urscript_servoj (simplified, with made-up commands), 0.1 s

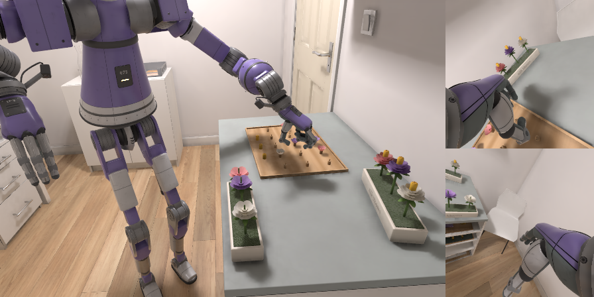R joints 1 96 -2 136 49 -53 63, 379 -302 273, 0 0 -100, 100 0 0, 96, tips 15 -12 123, 21 106 124, 4 106 125, -13 107 122. L joints 30 49 -26 96 23 -63 50, 490 359 102, 0 0 -100, -93 -36 0, 27, tips 16 -18 106, 16 -76 108, 6 -43 74, -10 -40 66. Torso joints 507. Base. Camera 994 -301 542, -72 52 -47, 61 79 -6
right: servoj([0.0237, 1.6762, -0.0314, 2.3766, 0.8614, -0.9320, 1.0984])
right: rq_move(0)
right: set_thumb([0.015, -0.012, 0.123])
right: set_index([0.021, 0.106, 0.124])
right: set_middle([0.004, 0.106, 0.125])
right: set_ring([-0.013, 0.107, 0.122])
left: servoj([0.5190, 0.8596, -0.4536, 1.6795, 0.4071, -1.0926, 0.8649])
left: rq_move(184)
left: set_thumb([0.016, -0.018, 0.106])
left: set_index([0.016, -0.076, 0.108])
left: set_middle([0.006, -0.043, 0.074])
left: set_ring([-0.010, -0.040, 0.066])
set_torso([0.507])
set_base([0.000, 0.000, 0.0000])

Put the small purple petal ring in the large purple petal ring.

right: servoj([0.0228, 1.6767, -0.0303, 2.3768, 0.8612, -0.9330, 1.0986])
left: servoj([0.4254, 0.9540, -0.3961, 1.6247, 0.4906, -0.9555, 0.8223])
left: rq_move(185)
